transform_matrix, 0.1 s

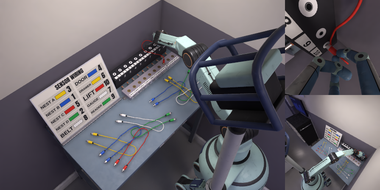R 736 -347 116, 48 -58 -66, 43 -50 75, 24, tips 0 28 102, 9 14 145, -8 13 145. Base. Camera -89 673 1240, 41 -43 -80, -72 -70 0
matrix: 0.764 0.426 0.485 0.736 0.646 -0.501 -0.577 -0.347 -0.003 0.753 -0.658 0.116; gripper: 0.024; thumb: 0.000 0.028 0.102; index: 0.009 0.014 0.145; middle: -0.008 0.013 0.145
base: 0.000 0.000 0.000

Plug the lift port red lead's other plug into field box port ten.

matrix: 0.765 0.438 0.472 0.735 0.644 -0.512 -0.569 -0.348 -0.008 0.739 -0.673 0.101; gripper: 0.010; index: -0.003 0.002 0.137; middle: 0.004 0.000 0.136
